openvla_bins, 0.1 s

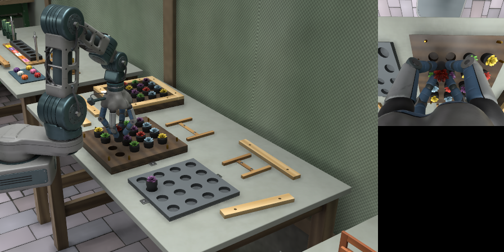R -256 15 1828, 0 91 42, 18 -41 89, 33, tips 0 -26 158, 27 0 157, 0 26 157, -25 0 157. Base. Camera 894, 1 -91 -42

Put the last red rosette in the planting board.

123 134 134 128 128 128 29 128 128 128 128 128 128 128 128 128 128 128 128 128 128 128
